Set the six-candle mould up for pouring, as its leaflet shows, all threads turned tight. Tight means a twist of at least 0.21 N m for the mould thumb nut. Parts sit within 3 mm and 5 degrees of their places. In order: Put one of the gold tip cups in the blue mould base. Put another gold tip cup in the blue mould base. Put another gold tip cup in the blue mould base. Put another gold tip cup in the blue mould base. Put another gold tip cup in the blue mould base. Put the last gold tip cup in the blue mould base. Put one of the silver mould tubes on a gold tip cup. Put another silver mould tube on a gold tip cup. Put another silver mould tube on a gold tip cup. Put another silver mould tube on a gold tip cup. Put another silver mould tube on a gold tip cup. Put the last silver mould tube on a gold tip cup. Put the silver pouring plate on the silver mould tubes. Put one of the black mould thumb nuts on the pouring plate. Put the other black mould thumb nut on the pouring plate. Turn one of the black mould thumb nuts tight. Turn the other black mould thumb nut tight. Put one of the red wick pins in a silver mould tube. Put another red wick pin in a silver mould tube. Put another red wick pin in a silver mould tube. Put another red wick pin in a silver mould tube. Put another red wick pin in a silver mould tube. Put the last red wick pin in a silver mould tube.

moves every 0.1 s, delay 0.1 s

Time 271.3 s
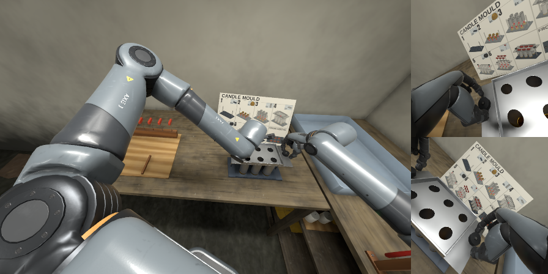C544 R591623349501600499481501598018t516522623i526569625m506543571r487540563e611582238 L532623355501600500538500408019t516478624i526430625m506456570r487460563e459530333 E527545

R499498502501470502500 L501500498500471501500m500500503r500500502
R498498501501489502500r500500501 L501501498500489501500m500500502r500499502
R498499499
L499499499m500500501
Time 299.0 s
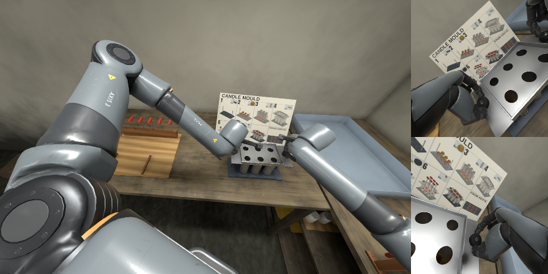C544 R591624349499600500555500584012t515526623i525565625m506544569r487540561e605590242 L532624355499600500463500407011t516473623i525435624m506456569r487460561e445529332 E527545

R498500499500550498500 L501499502500533499500m500500497r500499497
R499500499499532499500 L500499502500518499500
R499499500499512499500t505514497i499488496m500500497r500501499
Rt505511498i499490497 Lm500499498r500499499
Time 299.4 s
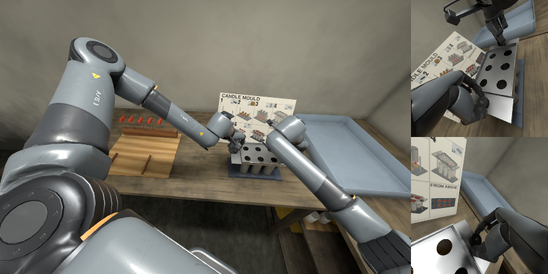C545 R591624348500600501595500532012t515526623i525564625m506544566r487540558e593593254 L533624356500600500424500435011t516473623i525435624m506456566r487459558e438527330 E527545

Rt504507499i499494498m500501498r500501499
Rt504505499i500495498r500502499
Rm500500501
Rr500501500
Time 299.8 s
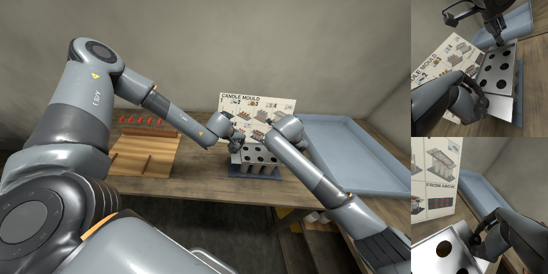C545 R591624348500600500595500530013t516525623i525565625m506545564r486542557e592593255 L532624356500600500423500436011t516473623i525435624m506455564r487458557e438527330 E527545

R499498501r500500501
hold
hold
R499498501500499500500t501505499i499495499 L500499501500499500500t502489497i499509497r500499500
R499498501500494500500t501502500i500498500 L500499501500496500500t501496499i500504499
